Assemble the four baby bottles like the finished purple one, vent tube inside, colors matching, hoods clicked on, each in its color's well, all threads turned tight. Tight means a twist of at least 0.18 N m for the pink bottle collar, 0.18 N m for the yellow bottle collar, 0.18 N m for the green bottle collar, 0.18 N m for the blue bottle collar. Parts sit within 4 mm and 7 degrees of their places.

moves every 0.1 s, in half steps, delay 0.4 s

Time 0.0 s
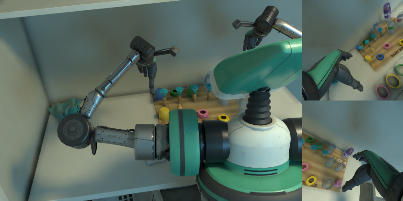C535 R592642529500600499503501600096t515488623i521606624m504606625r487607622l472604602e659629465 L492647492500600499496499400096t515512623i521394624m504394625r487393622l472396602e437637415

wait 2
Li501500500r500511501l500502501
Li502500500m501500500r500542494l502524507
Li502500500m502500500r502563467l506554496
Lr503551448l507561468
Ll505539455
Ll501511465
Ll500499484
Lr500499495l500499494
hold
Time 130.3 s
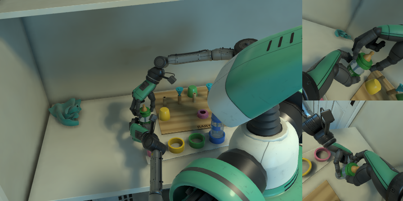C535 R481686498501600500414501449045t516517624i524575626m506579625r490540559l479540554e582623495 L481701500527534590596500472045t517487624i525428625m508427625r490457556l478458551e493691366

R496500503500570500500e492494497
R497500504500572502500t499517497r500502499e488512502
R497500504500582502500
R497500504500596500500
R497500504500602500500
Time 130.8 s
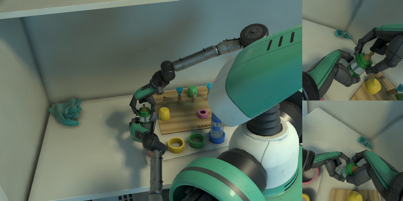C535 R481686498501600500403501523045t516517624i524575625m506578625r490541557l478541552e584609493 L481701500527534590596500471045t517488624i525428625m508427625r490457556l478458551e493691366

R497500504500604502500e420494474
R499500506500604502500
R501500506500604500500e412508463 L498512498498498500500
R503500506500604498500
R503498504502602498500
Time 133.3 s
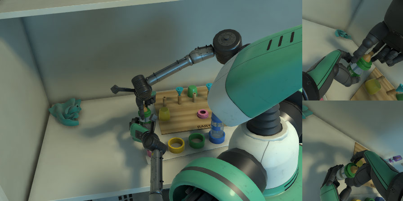C535 R480686500500600500507500600060t515509625i524583625m507584625r490542559l478540555e561609486 L481701500526534590596500472045t516488624i524429625m507427625r490457556l478458551e493691366

R502500500498416500500
R500500502498424500500r500499501
R501502504500426500500r500499501
R501500504500428502500l501499501e511556511
R501500504500428500500e503576510
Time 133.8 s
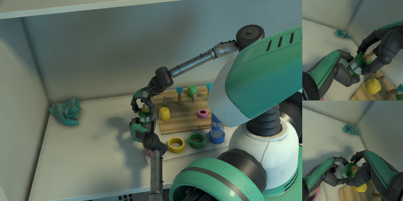C535 R480687498501600500415501553059t515509624i524583625m507584625r490541565l479540558e582611493 L481701500526534590596500472045t516488624i524428625m508427625r490457556l478458551e493691366

R503502504500418500500e484584504
R504506503500408498500
R503500504500400500500
R500500502500394500500t500501500i499498500m500499500
R500502500500404500500t500505500i499495500m500495500
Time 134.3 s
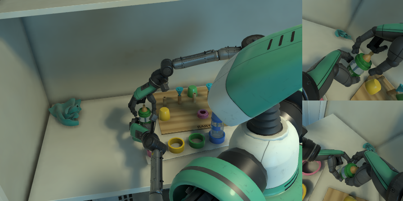C535 R480686498500600500401500488059t515509624i524583625m507584625r490540566l479539560e586622495 L481701500526534590596500472045t516488624i524428625m507427625r490457556l478458551e493690366

R500500500500424498500i500495500
R500500502500452498500t500505500i500495500m500495500
Rt500499500i500495500m500495500
Ri500495500m500495500
Ri500495500m500499500
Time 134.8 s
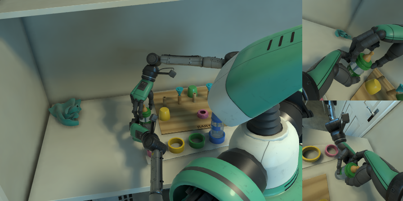C535 R482687499500600499447499415056t515511625i524581625m507582626r490540566l479539560e568634491 L481701500526534590596500472045t516488624i524429625m507427625r490457556l478458551e493691366

R498500502502510500500i500495500
R498500502502524500500t500506500i500498500m500497499
R498500502502550500500t500513499i499496499m500493498r500500497l500500498e560494526
R498500502500574500500t501519497i499493498m499490497 Li497522493m498523491
R498500502500592502500i499491498r500500497l501500497e595486530
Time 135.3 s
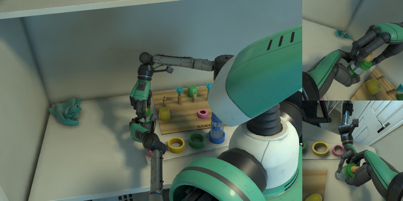C535 R482686498500600499466499406049t515511625i524574625m507577626r490540566l479539560e561634488 L481701500526534590596500472045t516488624i524428625m507427625r490457556l478458551e493691366

R496500503500602502500t501517497i499490498m499488497r500500497l501501497
R496500501501600504500r500500497
R496500503501592504500r500500497l500500498e549464506
R496500503500584502500r500500497l500500498
R496498503498582502500
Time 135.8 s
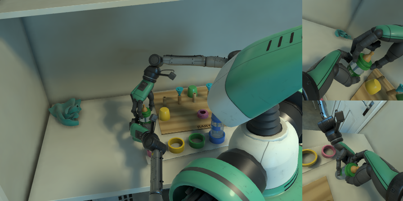C535 R481687498501600500424501435045t515515624i524574625m506577625r490540564l479539557e577633494 L481701500526534590596500472045t516488624i524428625m507427625r490457556l478458551e493691366

R496500503500580502500r500501497l500501498
R496500503500582500500
R496498503500592500500
R497498504500602502500t500517497r499501499l500501499
R497498504500608502500
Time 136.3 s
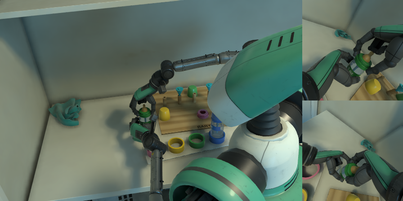C535 R480687498500600499401500512045t516514624i524573625m506576625r490540559l479540554e588625496 L482701500526534590596500472045t516488624i524429625m507427625r490457556l478458551e493691366

R499498504500612500500e415496479
R499498504500612500500m500490498r500501499l500501499
R501498504500612500500e406504464
R501498504500612500500
R502498502500608500500
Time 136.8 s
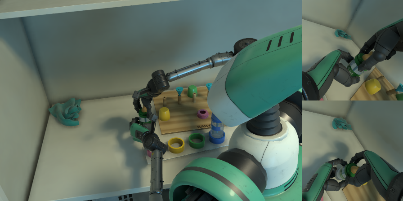C535 R480687499500600499445500584045t515514624i524573625m506576625r490541557l478541552e578623494 L482701500526534590596500472045t516488624i524429625m507427625r490457556l478458551e493691366

R502498500500590500500
R502498500500566498500e449510464
R502498500500536498500
R500498500500512500500
hold
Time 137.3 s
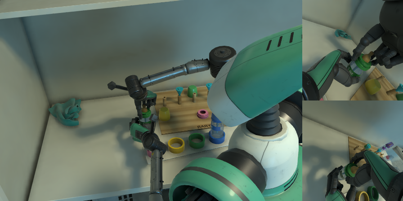C535 R480687500499600500543501590045t515514624i524573625m506576626r490542556l478542551e554626485 L482701500526534590596500472045t516488624i524429625m507427625r490457556l478458551e493691366

hold
R498498500500502500500t500509499i499496499m500495498
R498498500500504500500t499500500i500499500m500499500
Rt500499500i500501500m500501500
R500498500500498500500t500498500i500501500m500501500
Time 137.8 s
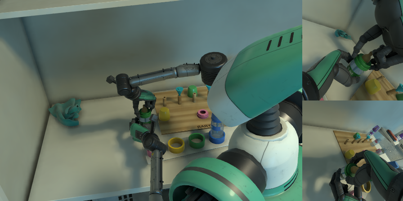C535 R480687500500600500569500573045t515514624i524573625m506576626r490542556l478542551e547628480 L482701500526534590596500472045t516488624i524429625m507427625r490457556l478458551e493691366

R500500500500484500500t500498500i500502500m500502500
R498500500500464500500t500497500i500502500m500502500
R498500500500440500500t500496500i500509500m500506500r500500503l501498502
R498502500500420500500t500499500i499508500r500499504l500499503e560480538
R498502498500404498500m500503499r500497505l501498506
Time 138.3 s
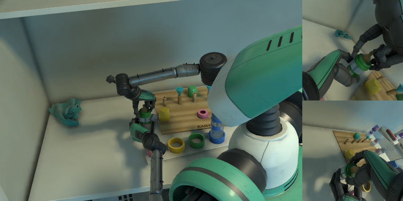C535 R480687500500600500569500573050t515512624i525575625m506578626r490542556l478542551e547628479 L481701500526534590596500472045t516488624i524429625m507427625r490457556l478458551e493691366

R498500498500394498500r500499506l500500504
R500500498500390500500l500500502e594486538 Lt498454485
R502500498500390500500r500501503l500500502
R501500496500390500500r500500502
R500502498498390500500e577504516
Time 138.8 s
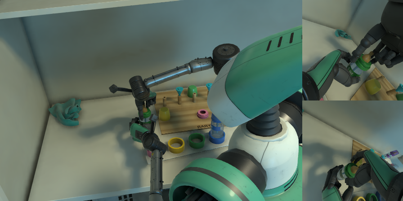C535 R480687500500600500507500600059t515509624i524584625m506584625r490540561l478540555e559624488 L481701500526534590596500472045t516488624i524429625m507427625r490457556l478458551e493691366

R500502500498398500500l500500501
R502500502498406500500r500500501e541498505
R502502502500414500500
R501500504500418502500l501499501
R500500502498420500500
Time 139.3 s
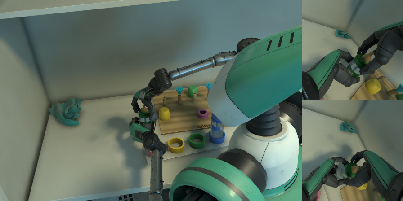C535 R480687498501600500419501559059t515510624i524584625m506584625r490540565l478540558e582623495 L481701500526534590596500472045t516488624i524429625m507427625r490457556l478458551e493691366

R501500504498416498500e478552499
R500502502500408498500e459566493
R503504504500402498500
R503502504500394500500
R502502502500398500500t500506500i500495500m500495500
